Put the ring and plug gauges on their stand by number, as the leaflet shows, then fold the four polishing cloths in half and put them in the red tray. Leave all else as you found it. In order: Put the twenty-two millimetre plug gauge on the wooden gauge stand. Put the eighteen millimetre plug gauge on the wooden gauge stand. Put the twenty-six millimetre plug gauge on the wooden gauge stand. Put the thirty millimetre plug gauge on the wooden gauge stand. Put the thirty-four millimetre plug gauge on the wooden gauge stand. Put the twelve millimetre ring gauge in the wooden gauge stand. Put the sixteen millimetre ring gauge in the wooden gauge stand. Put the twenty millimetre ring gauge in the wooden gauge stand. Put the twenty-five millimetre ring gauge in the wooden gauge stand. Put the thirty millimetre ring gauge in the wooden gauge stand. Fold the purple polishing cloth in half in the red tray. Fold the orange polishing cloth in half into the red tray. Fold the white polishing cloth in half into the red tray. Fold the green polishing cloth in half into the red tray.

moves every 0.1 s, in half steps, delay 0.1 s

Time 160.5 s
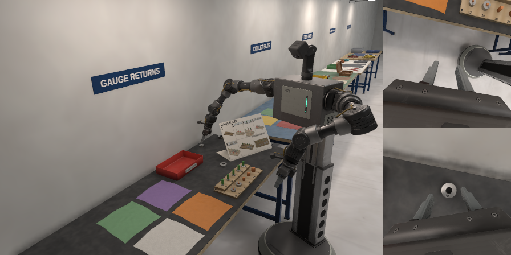C520 R507730798464593508522500598062e569614792 L596692557474594521563500578043e661596516

R496538504
R495538503
R496536504
R496530504501500502497
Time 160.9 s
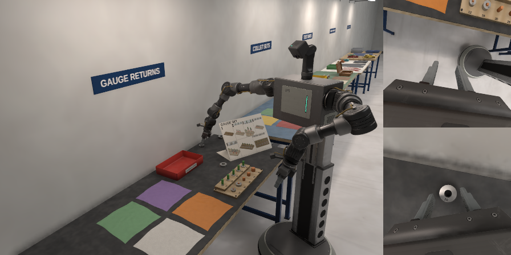C520 R506737799464593508522500598062e565619788 L596692557474594521563500578043e661596516

R496520502
R498512501
R500506500
hold
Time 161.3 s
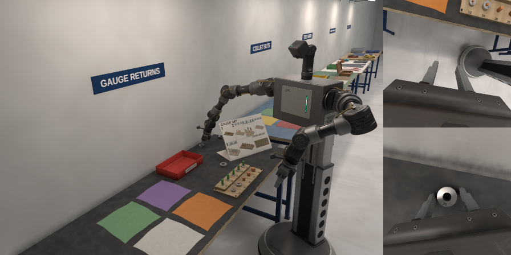C520 R505741800463593508522500598059e563623785 L596692557474594521563500578043e661596516

hold
hold
hold
R500502500499500498492
hold
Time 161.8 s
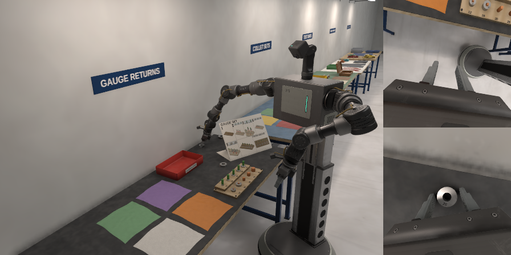C520 R505741800463592508522500598059e563623785 L596692557474594522563500578043e661596516

R500502500500500500500
hold
R500502500500500500492
hold
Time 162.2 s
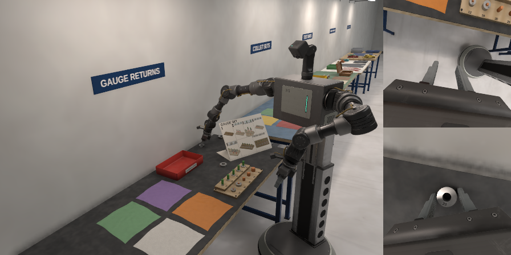C520 R505741800463593508522500598045e563624785 L596692557474594522563500578043e661596516

R500502500500500500492
hold
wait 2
R502490499
R504476498
